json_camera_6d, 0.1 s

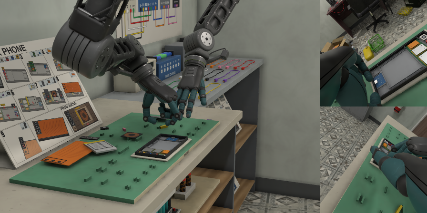R 102 21 1440, 5 97 22, -37 22 -90, 26, tips 59 103 73, 26 139 101, 4 148 107, -17 140 103. L 3 52 1343, 1 97 25, -92 -9 39, 13, tips 17 -27 107, 17 -67 108, 6 -44 74, -10 -40 66. Base. Camera 419, -1 -97 -24
{"right": {"position": [0.102, 0.021, 1.440], "rotation": [0.927, 0.033, -0.374, -0.371, 0.223, -0.901], "gripper": 0.026, "thumb": [0.059, 0.103, 0.073], "index": [0.026, 0.139, 0.101], "middle": [0.004, 0.148, 0.107], "ring": [-0.017, 0.140, 0.103]}, "left": {"position": [0.003, 0.052, 1.343], "rotation": [-0.399, 0.236, -0.886, -0.917, -0.091, 0.388], "gripper": 0.013, "thumb": [0.017, -0.027, 0.107], "index": [0.017, -0.067, 0.108], "middle": [0.006, -0.044, 0.074], "ring": [-0.010, -0.040, 0.066]}, "base": [0.000, 0.000, 0.000]}

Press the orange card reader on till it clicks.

{"right": {"position": [0.102, 0.021, 1.440], "rotation": [0.927, 0.033, -0.374, -0.371, 0.223, -0.901], "gripper": 0.000, "thumb": [0.051, 0.077, 0.088], "index": [0.016, 0.076, 0.129], "middle": [0.004, 0.070, 0.119], "ring": [-0.014, 0.079, 0.119]}, "left": {"position": [0.003, 0.052, 1.343], "rotation": [-0.399, 0.236, -0.886, -0.917, -0.091, 0.388], "gripper": 0.013, "thumb": [0.018, -0.027, 0.106], "index": [0.018, -0.067, 0.108], "middle": [0.006, -0.044, 0.074], "ring": [-0.010, -0.040, 0.066]}, "base": [0.000, 0.000, 0.000]}
